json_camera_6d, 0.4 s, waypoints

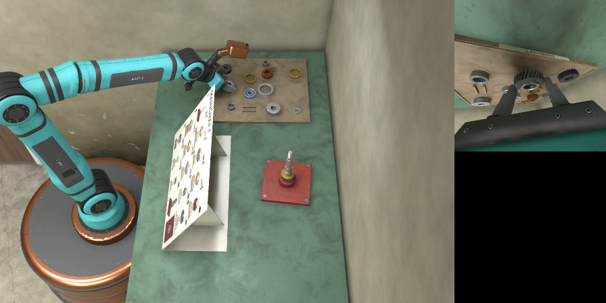R 4 -243 1799, 57 17 80, -49 -71 50, 57. Base. Camera 1399, -4 -56 -83
{"arm": {"position": [0.004, -0.243, 1.799], "rotation": [-0.660, 0.678, 0.322, -0.491, -0.715, 0.498], "gripper": 0.057}, "base": [0.000, 0.000, 0.000]}

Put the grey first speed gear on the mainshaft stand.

{"arm": {"position": [0.003, -0.257, 1.776], "rotation": [-0.658, 0.678, 0.328, -0.491, -0.717, 0.495], "gripper": 0.047}, "base": [0.000, 0.000, 0.000]}
